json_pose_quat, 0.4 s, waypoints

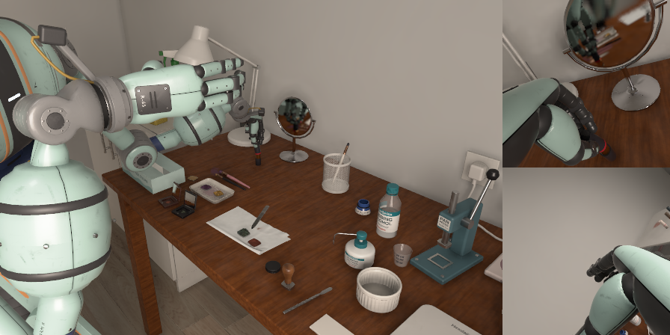R 432 -35 1267, 12 99 -3, 99 -12 1, 96, tips 15 -12 123, 21 106 124, 4 106 125, -13 107 122. L 454 677 834, 8 6 -99, -23 -97 -8, 11, tips 16 -34 124, 24 -58 125, 6 -62 125, -10 -43 56. Camera 565 -620 1412, -9 88 -46, 100 9 -3
{"right": {"position": [0.432, -0.035, 1.267], "rotation": [0.459, -0.538, -0.477, -0.522], "gripper": 0.096, "thumb": [0.015, -0.012, 0.123], "index": [0.021, 0.106, 0.124], "middle": [0.004, 0.106, 0.125], "ring": [-0.013, 0.107, 0.122]}, "left": {"position": [0.454, 0.677, 0.834], "rotation": [0.034, -0.992, 0.118, -0.036], "gripper": 0.011, "thumb": [0.016, -0.034, 0.124], "index": [0.024, -0.058, 0.125], "middle": [0.006, -0.062, 0.125], "ring": [-0.010, -0.043, 0.056]}}

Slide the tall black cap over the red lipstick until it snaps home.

{"right": {"position": [0.429, -0.035, 1.268], "rotation": [0.457, -0.535, -0.480, -0.524]}, "left": {"position": [0.459, 0.679, 0.832], "rotation": [0.012, -0.993, 0.118, 0.023], "gripper": 0.000, "thumb": [0.016, -0.043, 0.122], "index": [0.023, -0.055, 0.124], "middle": [0.006, -0.056, 0.122]}}
